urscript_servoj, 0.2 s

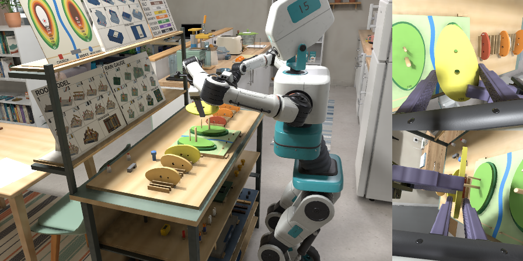R joints 110 62 -104 127 110 -26 70, 435 -32 1066, 31 82 -48, -3 -50 -87, 21. L joints 110 28 -95 88 -55 71 -120, 471 -6 1059, -4 -49 -87, 5 -87 49, 85. Torso joints 327. Base. Camera 8 1482 1574, 30 -88 -38, -95 -31 -4
servoj([1.9167, 1.0758, -1.8165, 2.2201, 1.9140, -0.4596, 1.2219]) # right
rq_move(212) # right
servoj([1.9282, 0.4906, -1.6547, 1.5350, -0.9585, 1.2434, -2.0909]) # left
rq_move(85) # left
set_torso([0.327])
set_base([0.000, 0.000, 0.0000])

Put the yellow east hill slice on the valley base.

servoj([1.9164, 1.0757, -1.8160, 2.2197, 1.9150, -0.4601, 1.2200]) # right
rq_move(199) # right
servoj([1.9285, 0.4903, -1.6550, 1.5352, -0.9592, 1.2428, -2.0898]) # left
rq_move(105) # left
set_base([0.000, 0.000, -0.0003])
